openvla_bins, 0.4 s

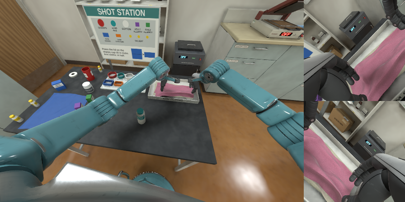R 244 -74 612, 0 63 78, 10 -77 63, 32, tips 15 23 124, 21 71 125, 4 71 125. L 67 -87 625, 0 63 78, -22 76 -61, 33, tips 15 -23 124, 21 -71 125, 4 -71 125. Base. Camera 506, 0 -63 -78

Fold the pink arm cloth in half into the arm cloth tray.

128 141 138 128 125 124 87 128 128 128 128 128 128 128 128 128 134 142 139 128 126 129 89 128 128 128 128 128 128 128 128 128 128 128 128
